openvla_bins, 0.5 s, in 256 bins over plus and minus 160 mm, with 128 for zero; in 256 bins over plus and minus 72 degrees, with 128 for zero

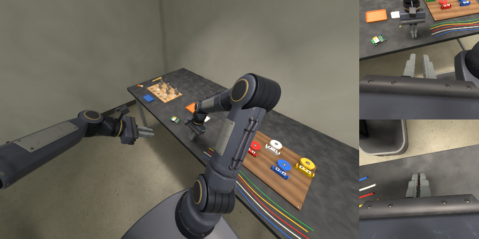R 73 112 756, -21 78 58, -58 -58 57, 4. L -132 61 536, 73 21 65, 36 69 -63, 15. Camera 1500, 0 -70 -71

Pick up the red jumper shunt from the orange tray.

128 136 136 128 128 128 34 176 130 169 118 113 135 35
